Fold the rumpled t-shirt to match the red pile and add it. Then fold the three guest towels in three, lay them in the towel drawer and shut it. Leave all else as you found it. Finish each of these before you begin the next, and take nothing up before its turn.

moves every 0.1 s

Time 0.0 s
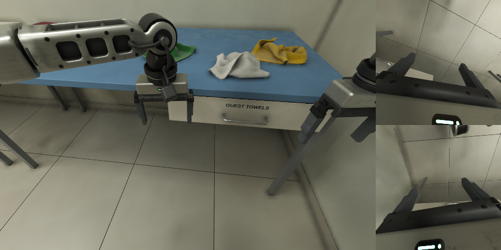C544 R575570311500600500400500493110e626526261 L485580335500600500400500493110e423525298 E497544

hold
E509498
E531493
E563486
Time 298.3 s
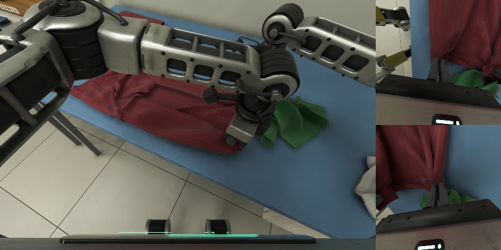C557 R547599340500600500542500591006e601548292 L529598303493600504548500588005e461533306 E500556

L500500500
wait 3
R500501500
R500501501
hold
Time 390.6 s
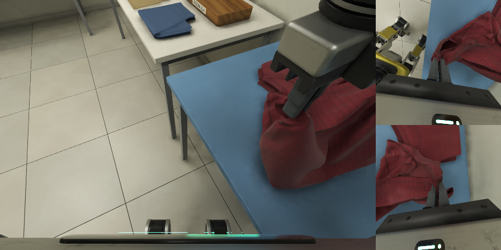C557 R603550322540587530579451536005e628513252 L539549289509600502588491546004e463485291 E500556

R500500505 L500500506 B495500500
R500500507 L500500508 B494500500
R500499508 L500500508 B492500500
R500499509 L500499508 B491500500
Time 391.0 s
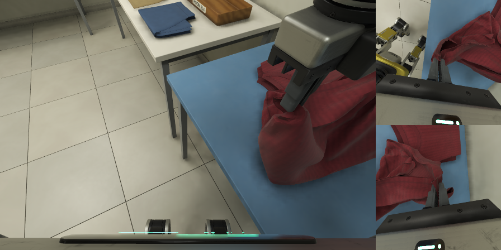C557 R603550325540587529579451536005e627512254 L539550292509600502588491546004e462486292 E500556

R500500510 L500499509 B490500500
R500500511 L500500511 B489500500
R500499511 L500500512 B489500501
R500499512 L500500512 B488500501
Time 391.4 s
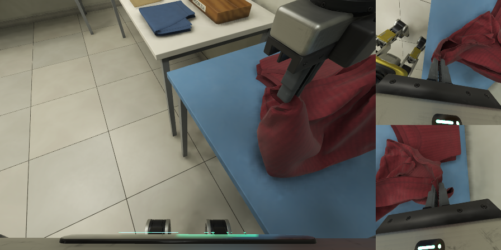C557 R603550329540587530579451536005e626510257 L539549297509600502589491546004e462487293 E500556

R499500514 L500500514 B487500500
R500500513 L500500514 B486500500
R500499514 L500500514 B485500500
R500500515 L500500515 B485500500
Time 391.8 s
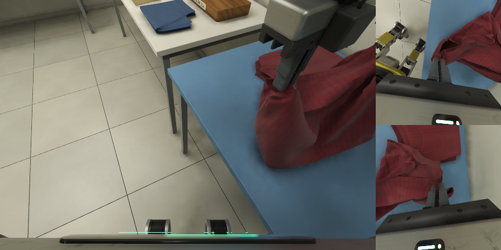C557 R603550336540587530579451536005e624507262 L539549303510600502588491546004e462489294 E500556

R500500515e493491510 L500500515 B484500500
R500500516 L500500516 B484500500
R500499516 L500500516 B484500500
R500499516 L500500516 B484500500
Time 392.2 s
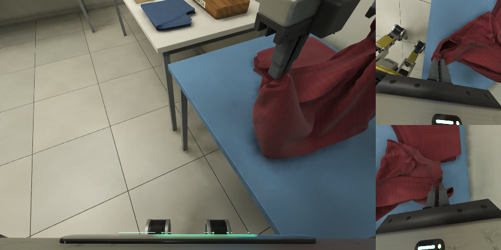C557 R603550343540587530579451536005e621504266 L539549310509600502588491546004e463491296 E500556

R500500516 L500500516 B483500500
R500500516 L500500516 B483500500
R500499516 L500500516 B484500500
R500499517 L500500517 B484500500
